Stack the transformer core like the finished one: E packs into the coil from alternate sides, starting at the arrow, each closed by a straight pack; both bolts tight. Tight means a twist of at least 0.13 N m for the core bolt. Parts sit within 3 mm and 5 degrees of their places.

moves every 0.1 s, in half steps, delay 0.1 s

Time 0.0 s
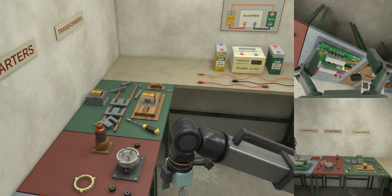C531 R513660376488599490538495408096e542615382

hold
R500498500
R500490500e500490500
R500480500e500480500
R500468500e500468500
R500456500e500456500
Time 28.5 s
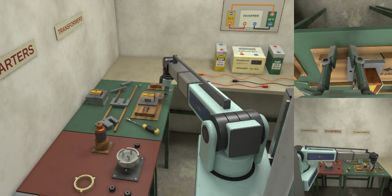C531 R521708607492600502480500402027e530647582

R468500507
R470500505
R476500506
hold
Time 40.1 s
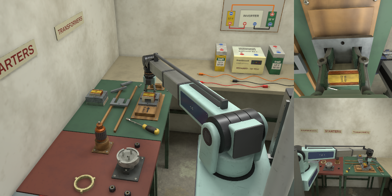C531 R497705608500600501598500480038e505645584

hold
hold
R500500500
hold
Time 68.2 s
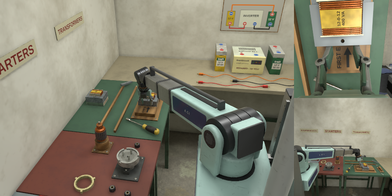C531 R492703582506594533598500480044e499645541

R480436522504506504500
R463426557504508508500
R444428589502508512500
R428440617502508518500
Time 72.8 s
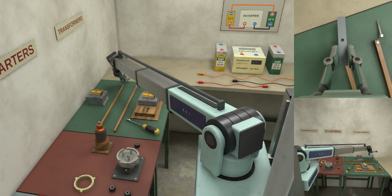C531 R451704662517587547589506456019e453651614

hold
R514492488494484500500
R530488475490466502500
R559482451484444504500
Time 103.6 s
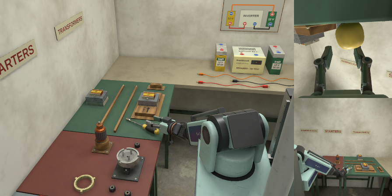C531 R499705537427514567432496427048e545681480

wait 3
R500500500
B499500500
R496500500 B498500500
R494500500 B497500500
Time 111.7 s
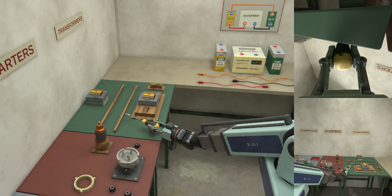C531 R501708532422505562438500422033e557691479

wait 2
R500478502496506496500
R500454506492510488500
R500420514486518480500
R500396524482524476500
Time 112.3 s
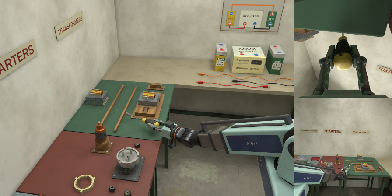C531 R500703532425511565435500424033e556684478

R497378538476528474500
R495372550474532474500
R495374560472530476500
R495380566470530477500
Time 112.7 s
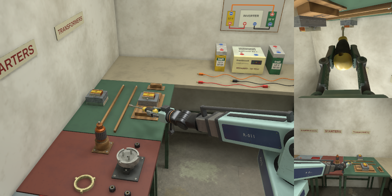C531 R500687538437528572425501434033e552665478

R493384574466528477500
R495384582464526477500
R492388590460526477500
R490392594456524477500
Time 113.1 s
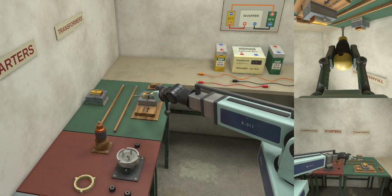C531 R498669549452548574416501445033e543641486

R488396598450522475500
R486400602444520475500
R484406604438518473500
R484412608433516471500
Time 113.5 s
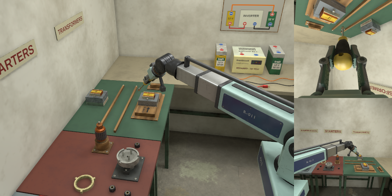C531 R496652566470575560410499457033e528611513

R486424608429512467500
R486438606425510467500
R488460590429506469500
R491484568436502473500
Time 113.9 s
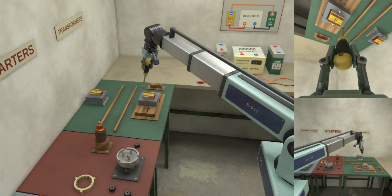C531 R494642581486594532407499463033e518595537

R495510544448500477500
R500530524458500483500
R500542510470500487500
R500546504
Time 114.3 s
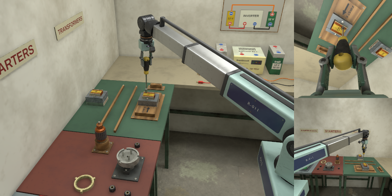C531 R493643588497600505407499463033e509590563

R500536500
R500522500
hold
hold
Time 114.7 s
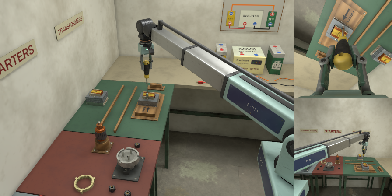C531 R493649588500600500407500463033e507595567

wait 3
R500508500
R500516500
R500516500
R500512500
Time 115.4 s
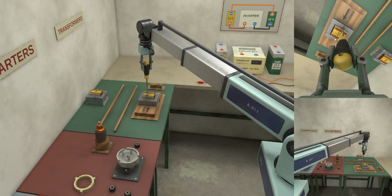C531 R493650588500600500407500463033e507597567

R500510500
R500512500
hold
hold
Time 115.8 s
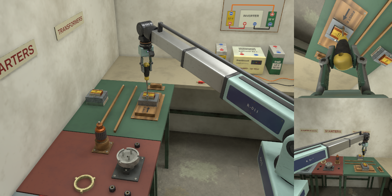C531 R493652588500600500407500463033e507598567

hold
R500508500500546500500
R500508500500594500500
R500510500500634500500
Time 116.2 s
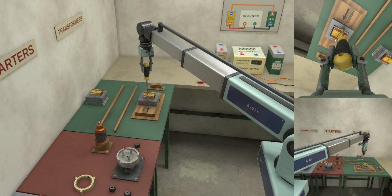C531 R493652588499600500404499472033e507598567

R500502500500652500500
R500500500500658500500
R500500500500660500500
R500500500500662500500
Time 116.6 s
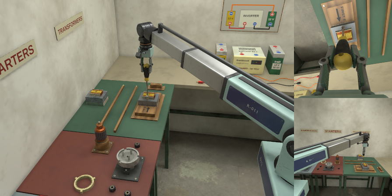C531 R493653588500600500412500547033e507599567

R500500500500662500500
R500500500500662500500
R500500500500662500500
R500500500500662500500
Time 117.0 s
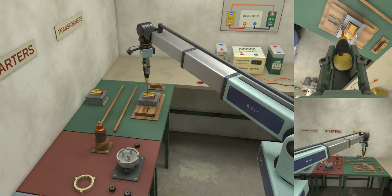C531 R493653588500600500487500599033e507599567

R500500500500662500500
R500500500500662500500
R500500500500662500500
R500500500500662500500
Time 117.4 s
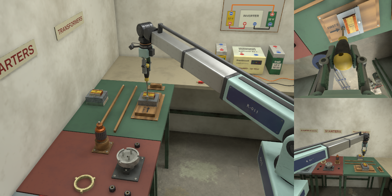C531 R493653588500600500557500582033e507599567

R500500500500662500500
R500500500500662500500
R500500500500662500500
R500500500500662500500
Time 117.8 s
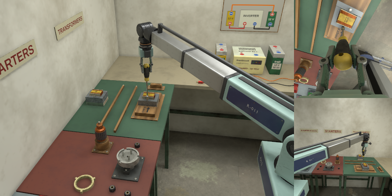C531 R493653588500600500599500512033e507599567

R500500500500660500500
R500500500500660500500
R500500500500662500500
R500500500500662500500
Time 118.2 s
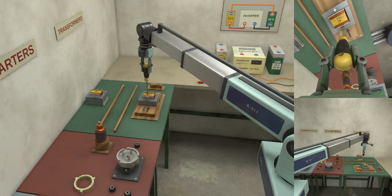C531 R493653588500600500575500434033e507599567

R500500500500662500500
R500500500500662500500
R500500502500662500500
R500500502500662500500
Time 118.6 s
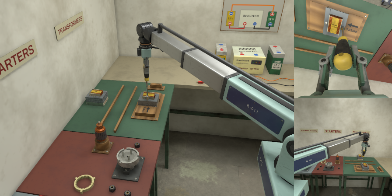C531 R493653588500600500500500400033e507599567

R500498502500654500500
R500492500500610500500
R500486500500550500500
R500484500500470500500
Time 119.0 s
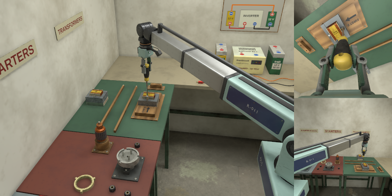C531 R493653588500600500432500427033e507599567

R500488500500404500500
R500496500500362500500
R500500500500342500500
R500500498500334500500
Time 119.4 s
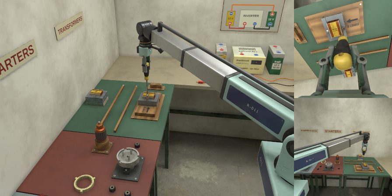C531 R493651588500600500471500404033e507597568

R500500498500330500500
R500500498500330500500
R500500500500330500500
R500500500500330500500
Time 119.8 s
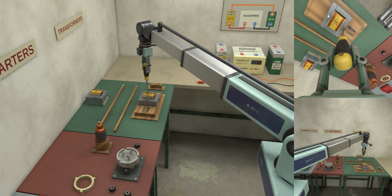C531 R493651588500600500555500417033e507597567

R500500500500328500500
R500500500500328500500
R500498500500328500500
R500498500500330500500
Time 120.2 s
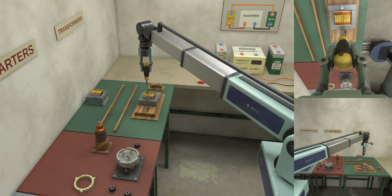C531 R493651588500600500600500491033e507598567

R500498500500330500500
R500500500500330500500
R500500500500328500500
R500500500500328500500
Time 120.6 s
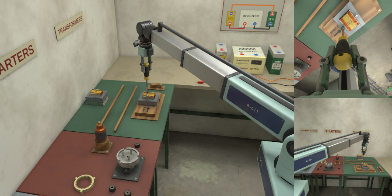C531 R493651588500600500570500572033e507597567

R500500500500328500500
R502500500500328500500
R502500500500328500500
R500500500500330500500
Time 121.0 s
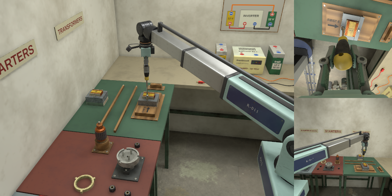C531 R493651588500600500476500597033e507598567

R500500500500330500500
R500500500500330500500
R500500500500328500500
R500498500500328500500
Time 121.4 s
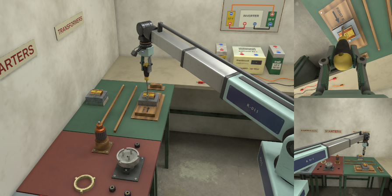C531 R493652588500600500415500552033e507598567

R500498500500336500500
R500498500500378500500
hold
R500500500500468502500
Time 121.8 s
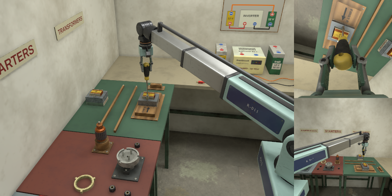C531 R493651588500600500403500476033e507598567

hold
hold
R500500500500498500500
hold
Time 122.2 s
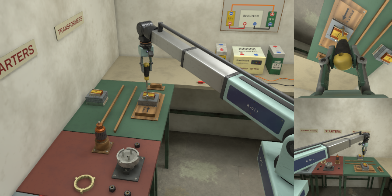C531 R493652588499600500405499468033e507598567

hold
R500498500
hold
R500504500
R500508500
R500510500
hold
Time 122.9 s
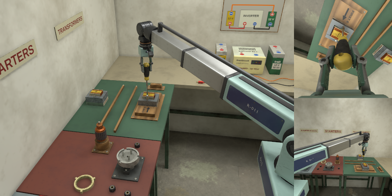C531 R493652588500600500405500468033e507598567

hold
R500508500500546500500
R500510500500594500500
R500510500500634500500
R500510500500652500500
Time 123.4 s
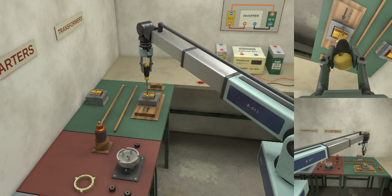C531 R493652588499600500401499483033e507598567

R500510500500658500500
R500510500500660500500
R500510502500662500500
R500510502498662500500
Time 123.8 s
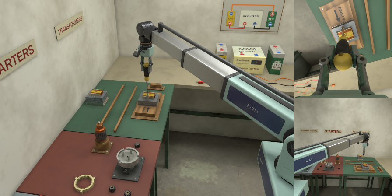C531 R493652588499600500419499559033e507598567

R500510502498662500500
R500510500500662500500
R500510500500662500500
R498510500500662500500
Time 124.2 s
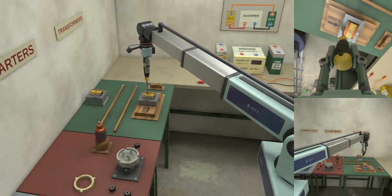C531 R493652588499600500490500599033e507598567

R498510500500662500500
R498510500500662500500
R498510500500662500500
R500510502500662500500
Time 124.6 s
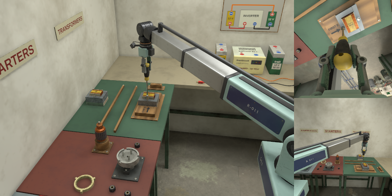C531 R493652588500600501567500574033e507598567

R500510502500662500500
R500510502500662500500
R500510502500662500500
R500510502500662500500
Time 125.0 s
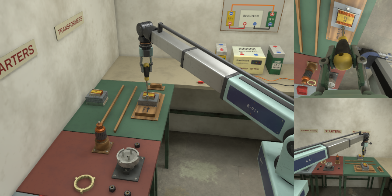C531 R493652588500600500599500489033e507598567

R500510502500662500500
R500510502500662500500
R500510502500662500500
R498510502500662500500
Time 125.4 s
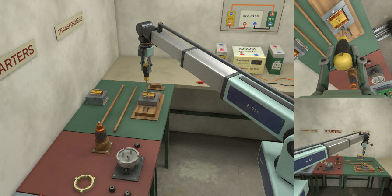C531 R493652588500600500567500425033e507598567

R500510502500662500500
R500510502500662500500
R500510502500662500500
R500510502500652500500
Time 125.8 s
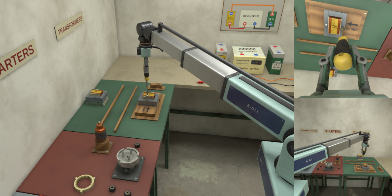C531 R493652588500600500489500401033e507598567

R500502500500610500500
R500496500500550500500
R500496500500472500500
R500494500500406500500
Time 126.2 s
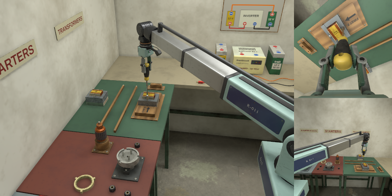C531 R493652588500600500432500427033e507598567

R500496500500362500500
R498498500500342500500
R498500500500334500500
R500500498500330500500
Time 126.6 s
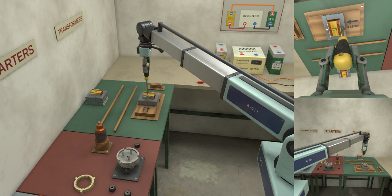C531 R493651588500600500481500402033e507598567

R500500498500330500500
R500500498500330500500
R500500500500330500500
R500500500500328500500
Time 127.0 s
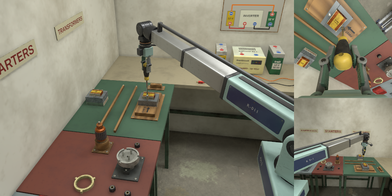C531 R493652588500600500564500423033e507598567

R502500500500328500500
R502498500500328500500
R502498500500328500500
R500498500500330500500
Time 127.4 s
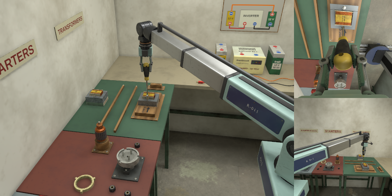C531 R493652588500600500600500502033e507598567

R500500500500330500500
R500500500500330500500
R500500500500328500500
R500500500500328500500
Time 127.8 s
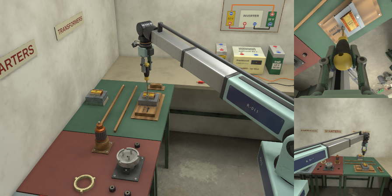C531 R493652588500600500561500579033e507598567

R500500500500328500500
R500500500500328500500
R500500500500328500500
R500500500500328500500
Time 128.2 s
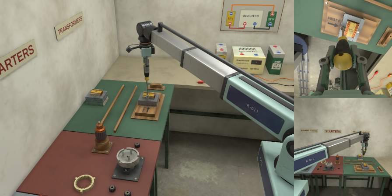C531 R493652588500600500466500594033e507598567

R500500502500330500500
R500500502500330500500
R500500500500330500500
R500500500500336500500
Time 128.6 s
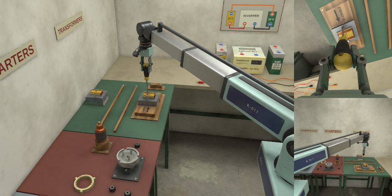C531 R493652588500600500410500543033e507598567

R500500500500378500500
R500498500500426500500
hold
hold
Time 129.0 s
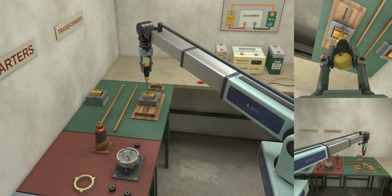C531 R493652588500600500404500471033e507598567

hold
R500500500
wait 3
R498506500
R498510500
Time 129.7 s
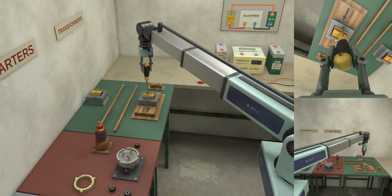C531 R493652588500600500405500468033e507598567

hold
R500508500
hold
hold
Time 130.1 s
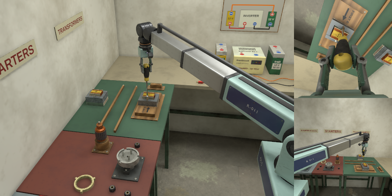C531 R493653588500600500405500468033e506599567

hold
R500498500500546500500
R502498500500592500500
R502498500500634500500
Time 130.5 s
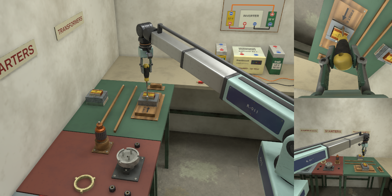C531 R493653588500600500403500477033e506599567

R502498500500650500500
R502498500500656500500
R502498500500658500500
R502498500500660500500
